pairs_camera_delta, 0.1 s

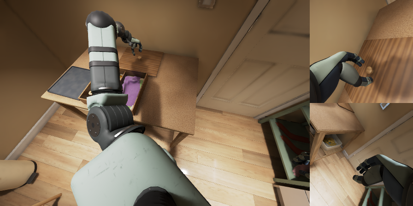R 469 207 331, 0 50 87, 7 -87 50, 15, tips 13 26 104, 18 53 105, 3 54 105, -11 53 102. L -128 -368 745, 0 51 86, -63 66 -39, 45, tips 12 -11 105, 20 -68 105, 6 -68 105, -8 -34 56. Base. Head 48 60. Camera 567, 0 -50 -86

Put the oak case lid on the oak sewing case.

R: position x=+0 y=+0 z=+0 grip=+1 thumb thumb_x=+0 thumb_y=-1 thumb_z=+0 index index_x=+0 index_y=+0 index_z=-1 middle middle_x=+0 middle_y=+1 middle_z=+0 ring ring_x=+0 ring_y=+0 ring_z=+0 | L: position x=+6 y=-20 z=+29 rotation rx=+0.5 ry=+0.0 rz=-0.1 thumb thumb_x=+0 thumb_y=+0 thumb_z=+0 index index_x=+0 index_y=+0 index_z=+0 middle middle_x=+0 middle_y=-1 middle_z=+0 ring ring_x=+0 ring_y=-1 ring_z=+0 | base forward=+0 left=+0 turn_left=+0.0
